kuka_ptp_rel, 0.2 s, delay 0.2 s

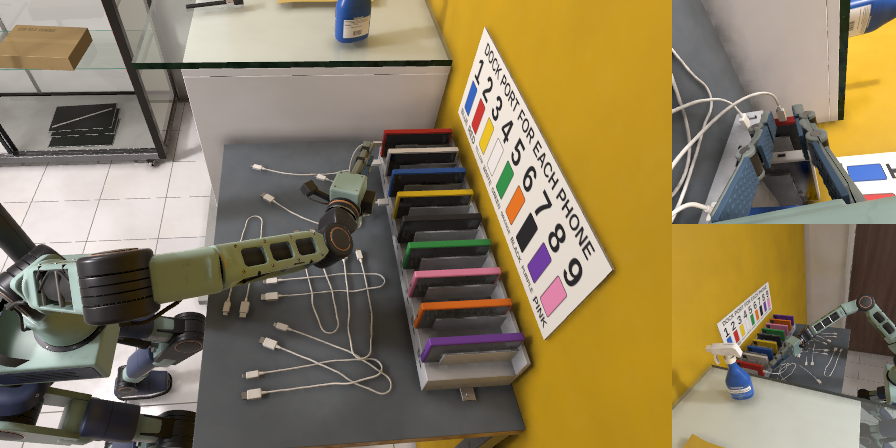R joints 38 49 55 93 70 41 -40, 669 245 103, 38 92 -10, -2 12 99, 25. Torso joints 156. Base. Camera 503 -477 802, 9 61 -79, 99 -10 4

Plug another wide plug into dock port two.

PTP_REL {A1 -5.81, A2 -0.23, A3 -4.64, A4 -11.42, A5 -11.30, A6 11.18, A7 6.85}
